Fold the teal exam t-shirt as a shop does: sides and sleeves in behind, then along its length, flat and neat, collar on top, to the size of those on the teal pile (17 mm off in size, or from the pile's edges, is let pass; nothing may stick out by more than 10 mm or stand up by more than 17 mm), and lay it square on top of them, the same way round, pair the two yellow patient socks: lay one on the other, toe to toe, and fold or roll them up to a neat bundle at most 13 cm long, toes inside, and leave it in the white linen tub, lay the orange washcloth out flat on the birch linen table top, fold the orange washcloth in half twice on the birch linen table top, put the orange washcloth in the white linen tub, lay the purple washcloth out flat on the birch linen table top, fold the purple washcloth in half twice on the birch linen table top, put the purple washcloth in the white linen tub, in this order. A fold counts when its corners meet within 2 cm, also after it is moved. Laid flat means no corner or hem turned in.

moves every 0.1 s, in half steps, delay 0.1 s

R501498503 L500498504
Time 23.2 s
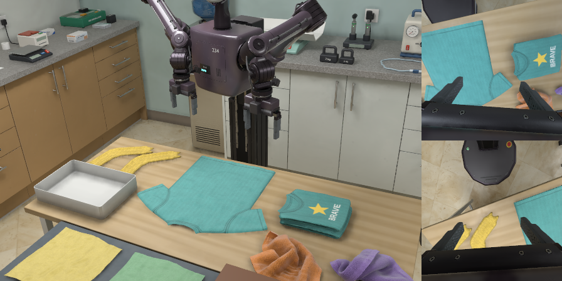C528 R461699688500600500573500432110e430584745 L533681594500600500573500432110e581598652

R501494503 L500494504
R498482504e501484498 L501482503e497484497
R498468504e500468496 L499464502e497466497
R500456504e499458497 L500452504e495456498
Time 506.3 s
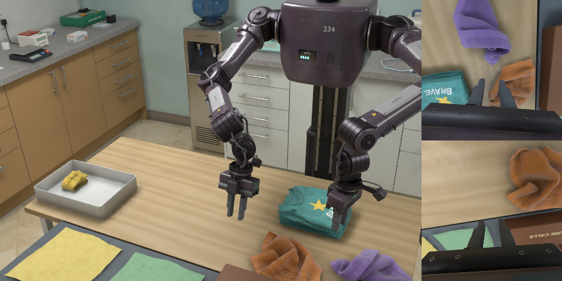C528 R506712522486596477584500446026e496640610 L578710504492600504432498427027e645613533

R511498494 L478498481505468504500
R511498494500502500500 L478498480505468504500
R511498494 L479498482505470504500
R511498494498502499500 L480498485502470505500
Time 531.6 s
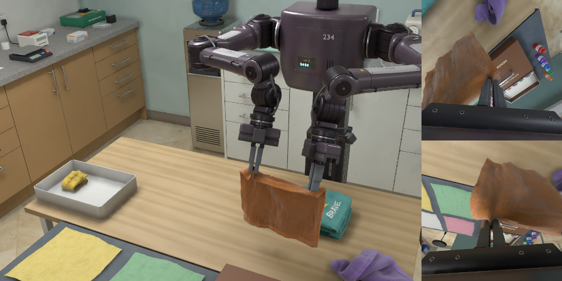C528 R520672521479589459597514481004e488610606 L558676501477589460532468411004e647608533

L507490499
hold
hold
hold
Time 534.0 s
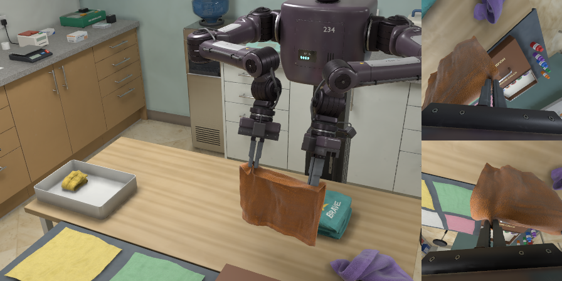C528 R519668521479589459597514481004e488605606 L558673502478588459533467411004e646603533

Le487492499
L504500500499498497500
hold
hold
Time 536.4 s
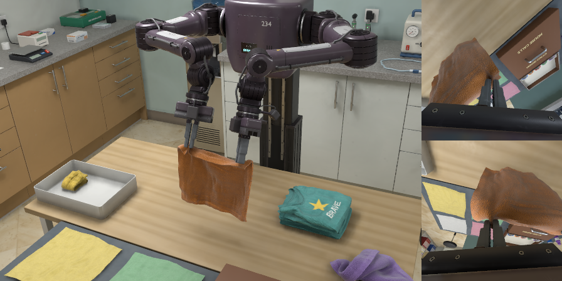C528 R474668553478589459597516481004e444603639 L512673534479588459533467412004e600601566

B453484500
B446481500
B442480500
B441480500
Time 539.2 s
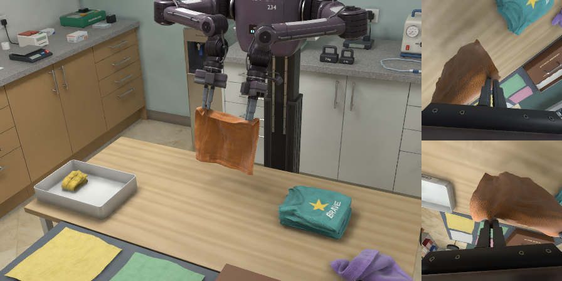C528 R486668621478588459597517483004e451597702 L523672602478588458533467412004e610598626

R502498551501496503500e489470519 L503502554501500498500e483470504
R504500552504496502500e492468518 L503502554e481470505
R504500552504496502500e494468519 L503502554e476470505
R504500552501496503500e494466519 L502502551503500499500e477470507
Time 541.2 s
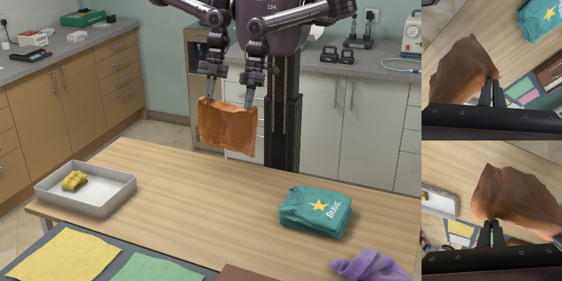C528 R488669646479589460598520492004e446582713 L523673628479589460533468411004e600583629

hold
hold
hold
hold
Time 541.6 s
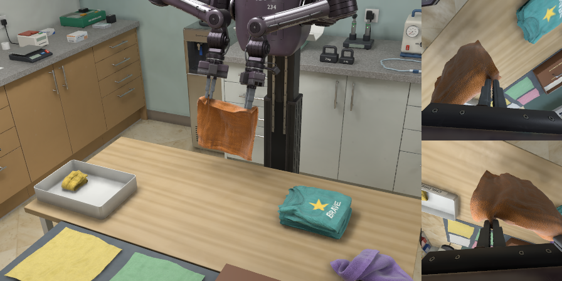C528 R488669646479589460598519492004e446582713 L524673628478589460533468411004e601583629

hold
hold
hold
hold
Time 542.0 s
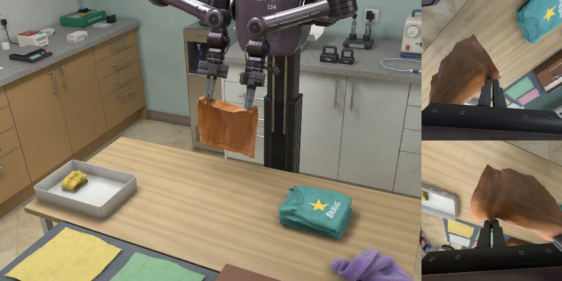C528 R488669646479589460598519492004e446582713 L523673628478589460533468411004e601583629

hold
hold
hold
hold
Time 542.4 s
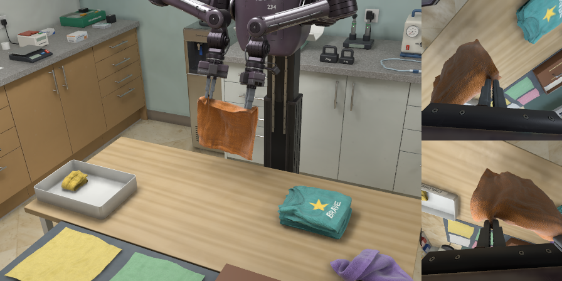C528 R488669646479589460598519492004e446582713 L524673628478589460533468411004e601583629

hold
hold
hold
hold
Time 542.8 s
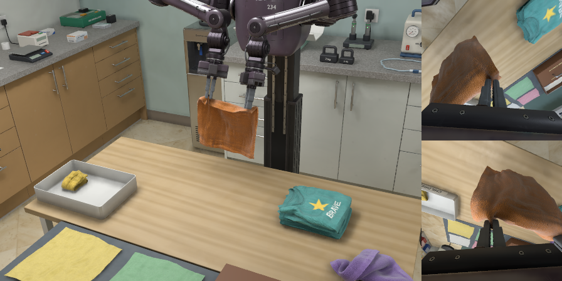C528 R488669646479589460598519492004e446582713 L524673628478589460533468411004e601583629

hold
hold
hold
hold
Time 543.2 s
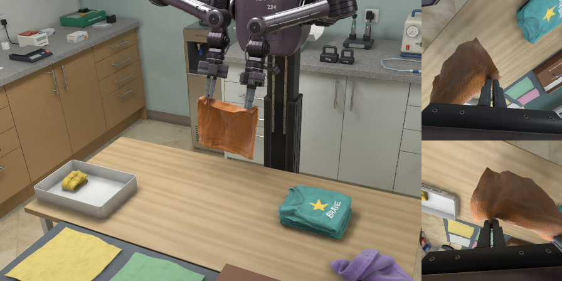C528 R488669646479589460598519492004e446582713 L524673628478589460533468411004e601583629

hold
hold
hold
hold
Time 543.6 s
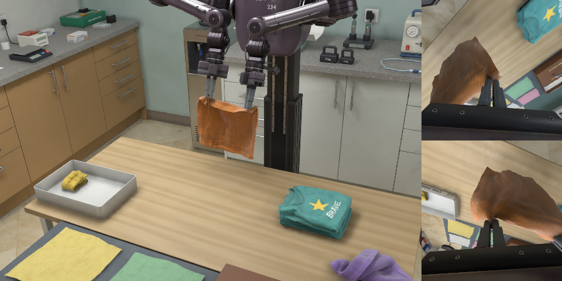C528 R488669646479589460598519492004e446582713 L524673628478589460533468411004e601583629

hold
R501500503 L501500503
R501510503e502514496 L501510503e498514499
R501528503e502530496 L501528503e498530499
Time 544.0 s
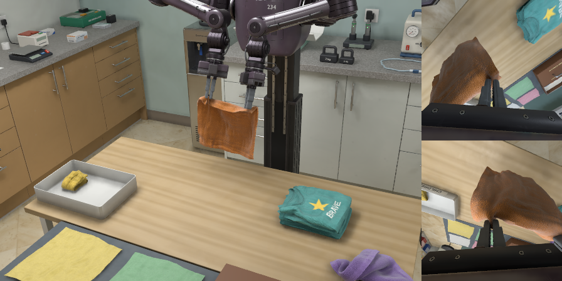C528 R488669646479589460598519492004e446582713 L523673628478589460533468411004e601583629

R502542501e502542496 L502542501e498542499
R502546501e502546496 L502548501e496546498
R501542503e501544498 L502544501e498544499
R501538503e500542500 L501536503e500542500
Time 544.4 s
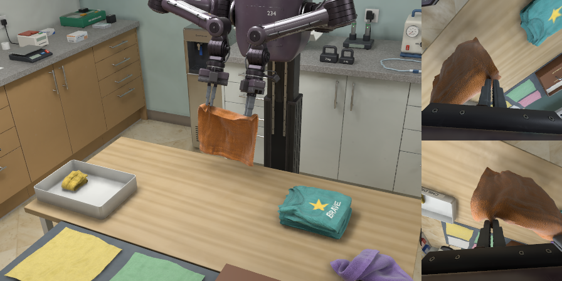C528 R488677646479589460598520492004e446590713 L523682628479589460533468411004e600591629

R501528503e501538503 L501526503e502538501
R501512503e502522501 L503512503
hold
L501498503
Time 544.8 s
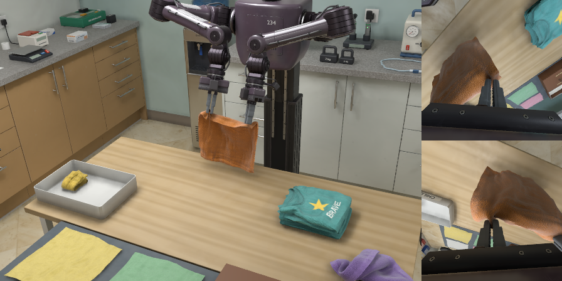C528 R488684646479589460598520492004e447597713 L524688628479589460533468411004e601598629

hold
R501500503
hold
hold
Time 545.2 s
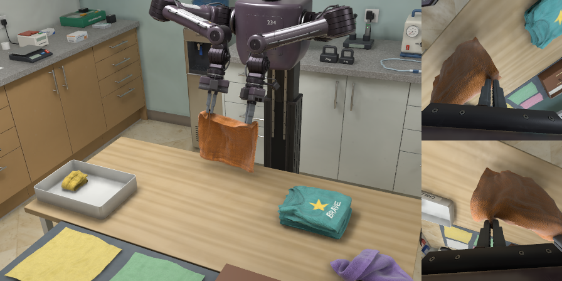C528 R488684646479589460598519492004e447597713 L523688628479589460533468411004e601598629

R496504494 L497502492
R489508484 L490506483501500498500
R484512476502500501500 L486510477
R483516473503502499500 L485512474501500498500
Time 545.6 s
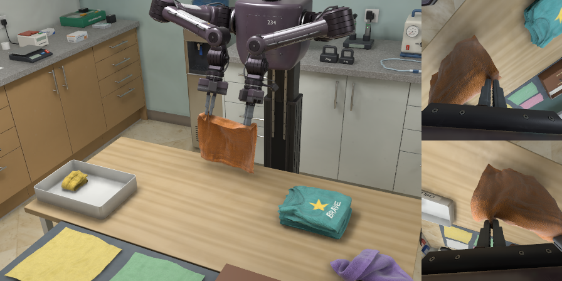C528 R486685643479589460598520492004e446598713 L522689625479589460533468411004e600599629

R483520473 L486516472503500499500
R483522473501502498500 L486520472
R486526472501502498500 L486524472
R484532471501502498500 L486528472503500499500
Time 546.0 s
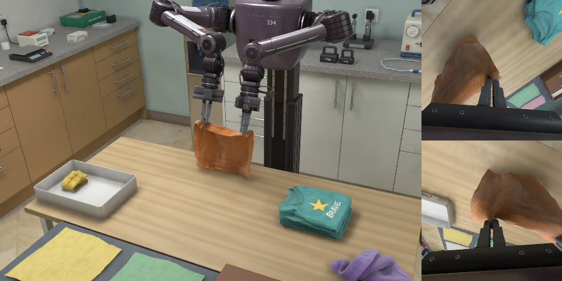C528 R482690636479590462598518490004e447601711 L518693618480590462532469410004e598602628

R484536471501502498500 L486534472e481516498
R484538471503502497500 L485538474503500499500
R484538471e511520481 L485536474
R484536471502502496500e514518478 L486536472503500499500
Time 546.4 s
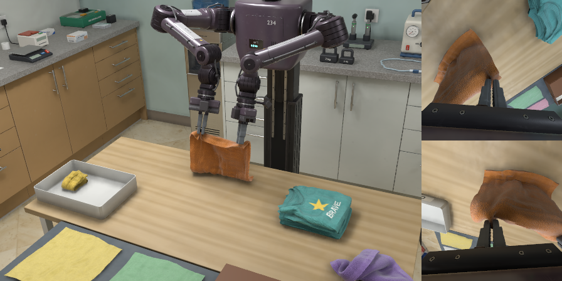C528 R479698630480591464598517489004e448606707 L515701612481591464532471410004e595606628

R486534472503502497500 L486534472503500497500
R485534474503502497500 L487534475503500497500
R487534475503502497500 L488532477503502497500
R488532477 L490530478
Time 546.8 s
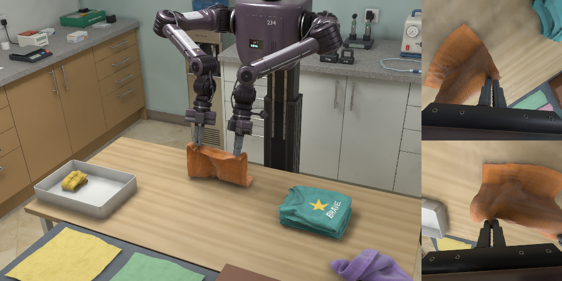C528 R476706624482592467598515488004e450610703 L512709606483592466532473409004e590611628

R490528478501502498500 L491528481503500499500
R489526480503502497500 L490524483504498500500
R492524483 L491522485503500499500
R494518489501502498500 L494518489501500498500
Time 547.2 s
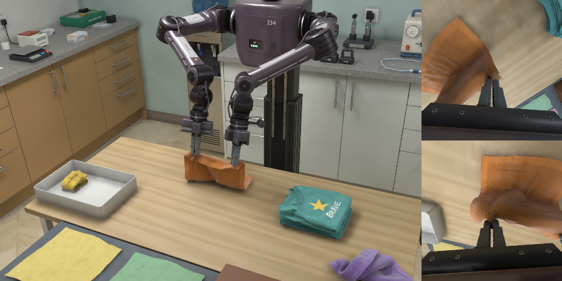C528 R472713618483594470598513487004e453615699 L509716601484594469531475408004e587615628

R498510495 L498508495
R500500500 L500500500
hold
hold
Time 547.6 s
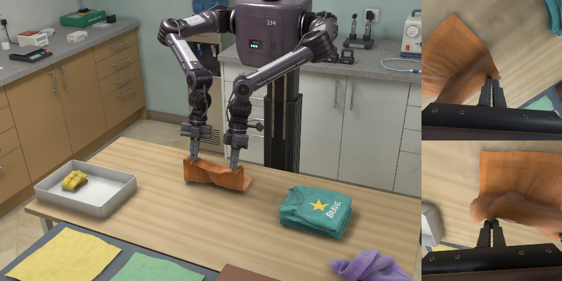C528 R472716616484594470598513486004e455617698 L508718599484594469531475408004e585617628

hold
hold
B501500500
B507500500
B518500500
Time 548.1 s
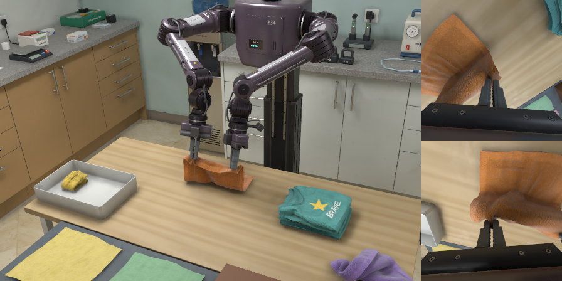C528 R472715616484594470598513486004e454617698 L508718599484594469531475408004e585617628

B527500499
B533500499
R497504497 B534500499
B531500500
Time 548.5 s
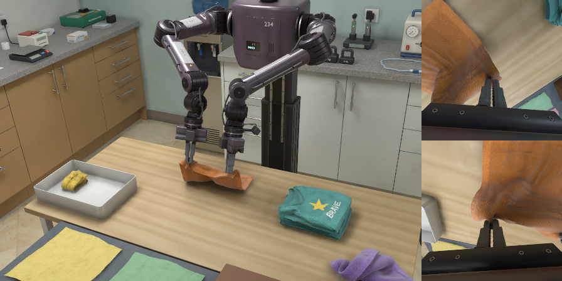C528 R466716607483594470598513486004e450618689 L503718590484594469531475408004e579618619

B523500500
B513500500
hold
hold
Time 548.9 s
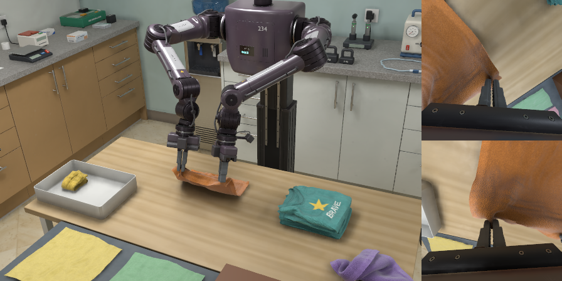C528 R461716597484594470598513486004e444617680 L497718580484594470531476408004e575617609

hold
hold
hold
hold
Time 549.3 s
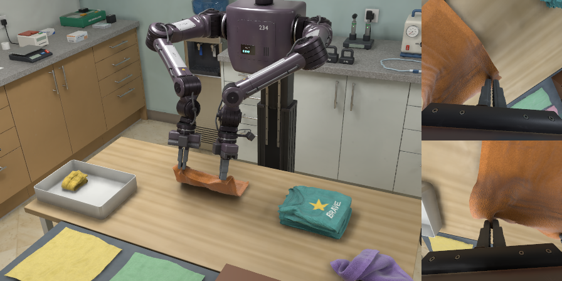C528 R462715598483594470598513485004e444617680 L498717582484594469531475408004e575617610

hold
hold
hold
hold
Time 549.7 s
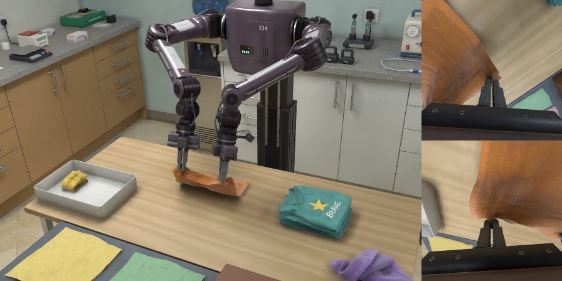C528 R461716598483594470598513486004e444617680 L498718581484594469531475408004e574617610

hold
hold
hold
hold
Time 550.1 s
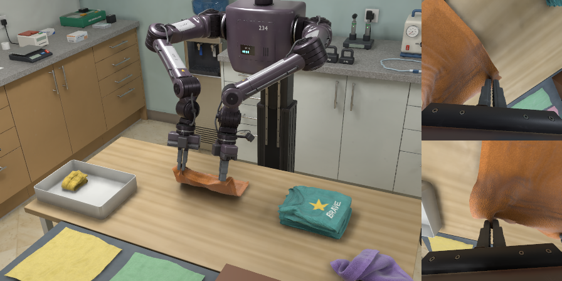C528 R461716598483594470598513485004e444617680 L498718581484594469531475408004e574617610

R499506497 L498504495503500503500
R493516491499500497500 L495512487504500506500
R492524483497500497500 L491520481508502508500
R491526481497502497500 L490524478509502508500
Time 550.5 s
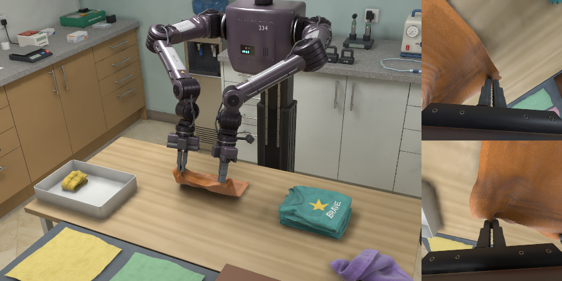C528 R461717596484594470598512485004e445619679 L497719579482594471532478408004e575619609

R490528483498502495500 L488524477509502510500
R490532483498500495500 L488526477510502511500
R489534480495500496500 L488528477510502511500
R489536480495502496500 L488532477509502510504
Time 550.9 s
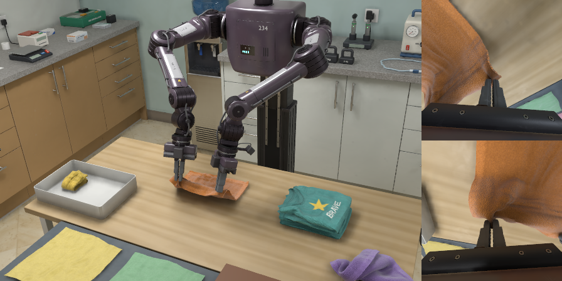C528 R458724592487594468598508484004e447624677 L494725574475594479531487406003e575624609

R489538480498502495500 L487534479506502507500
R488538482497500497500 L487536479504502506500
R488536484497500497500 L489536480504500506500
R489534484497500497500 L493534482504500506500
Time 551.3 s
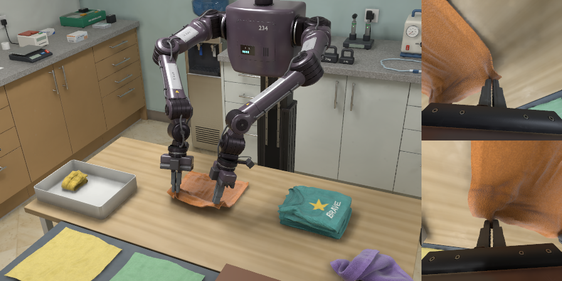C528 R455733587490594466598505483004e451631675 L491733568469594484530494405003e571632611

R493532486495500496500 L491530485504502506500
R494530489495500496500 L493528486503502503500
R495526491495498496500 L494524489503502503500
R496520494497498497500 L496518494
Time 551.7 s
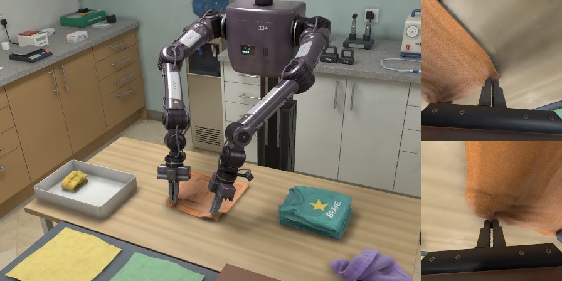C528 R453741583492593464599502483004e455638674 L489741564466593488530498404003e565639615

R498510499 L501510498501500503500
hold
hold
hold
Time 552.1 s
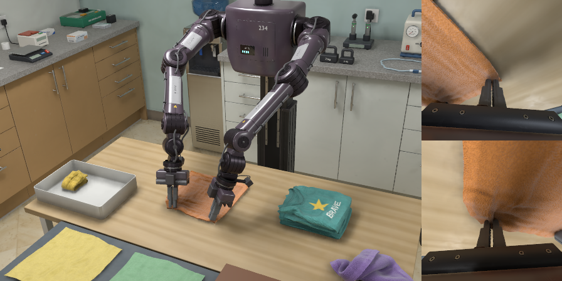C528 R452744581494593463599500484004e458641673 L488744562464593489529500404003e561643618

hold
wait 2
L502500505
R501500503
hold
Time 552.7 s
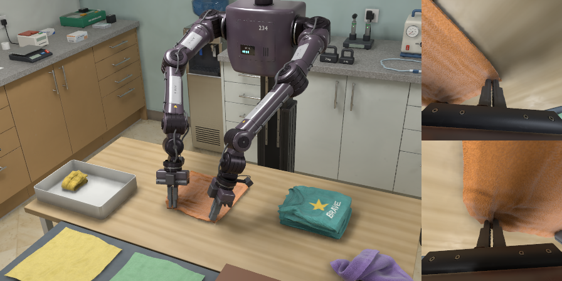C528 R452744581494593463599500484004e458641673 L488744562464593489529500404003e561643618

hold
R501502503
L503500503
hold
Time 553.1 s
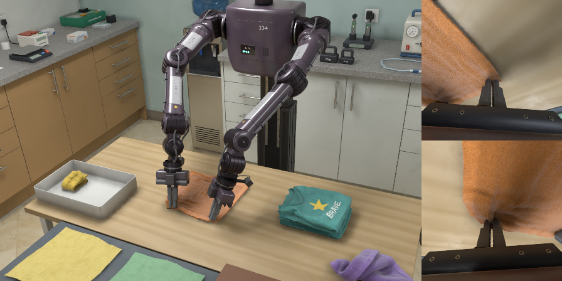C528 R452744581494593463599500484004e458642673 L488744562464593489529500404003e561643619

hold
hold
R498500505500500500534 L504502502500500500526
R490500509 L505500498
